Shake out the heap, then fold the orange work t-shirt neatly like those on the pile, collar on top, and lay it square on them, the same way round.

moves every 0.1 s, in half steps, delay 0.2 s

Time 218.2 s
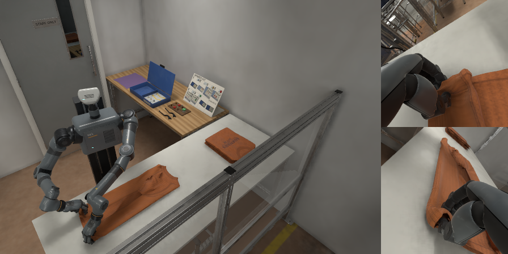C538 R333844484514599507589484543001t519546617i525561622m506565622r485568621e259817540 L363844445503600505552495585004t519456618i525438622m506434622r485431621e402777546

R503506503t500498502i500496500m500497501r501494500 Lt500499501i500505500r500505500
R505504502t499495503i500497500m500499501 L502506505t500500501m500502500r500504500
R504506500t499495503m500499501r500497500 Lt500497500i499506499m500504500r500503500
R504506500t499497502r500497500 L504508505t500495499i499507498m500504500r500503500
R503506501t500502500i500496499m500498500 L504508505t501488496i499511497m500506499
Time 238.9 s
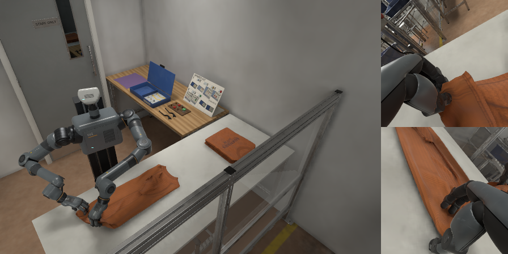C538 R333843487514599499598486489060t517508623i527584624m506585624r484585621e238798549 L373821454501600500552499585000t518457621i525440625m506441624r487446622e429769553

hold
R500500500
hold
hold
hold
Rt500500501
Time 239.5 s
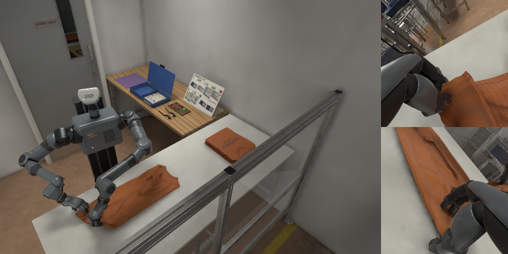C538 R333843487514599499598486489060t517508624i527584624m506585624r484585621e238798549 L373821454501600500552499585000t518457621i525440625m506441624r487446622e429769553

R500502500
R500504500
R500506500
Ri500498501m500499501r500498500
R500506500501500497500r500495500
R503506501500498496500t500510499i499493500m500497500r501494500
R503506501499498494500t501520498i499488499m500494499
Rt502529495i499484497m500492498r500496500
R504504498500500496500t502528493i499483497m500488498r501493500
